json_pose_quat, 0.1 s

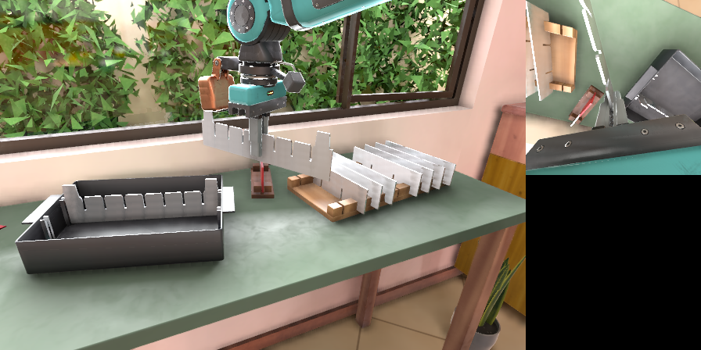R 630 208 904, 2 0 -100, -35 94 0, 3. Camera 153 513 1103, 76 -50 -41, -55 -84 0
{"arm": {"position": [0.630, 0.208, 0.904], "rotation": [0.008, -0.176, 0.984, -0.001], "gripper": 0.003}}

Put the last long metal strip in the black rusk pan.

{"arm": {"position": [0.642, 0.274, 0.904], "rotation": [0.012, -0.283, 0.959, 0.004], "gripper": 0.000}}
